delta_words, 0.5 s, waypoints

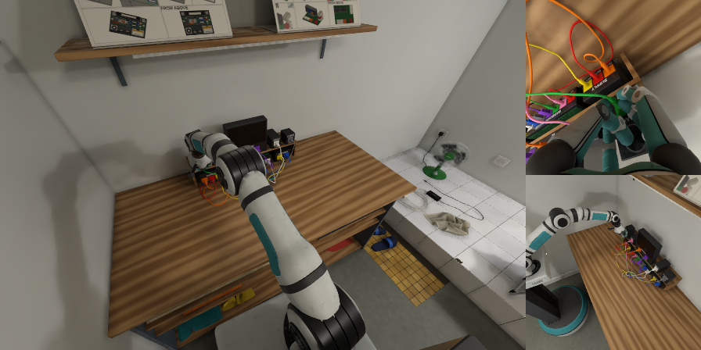R -309 679 781, -18 91 37, -40 -42 82, 29, tips 0 28 100, 17 -1 148, 10 13 146, -21 11 150, -15 -2 149. Base. Camera 835, 0 68 73, 100 0 0

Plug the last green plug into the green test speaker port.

R right 2 near 1 close 5t500500500i500496499m500500500r512503497l498497498 B500500500
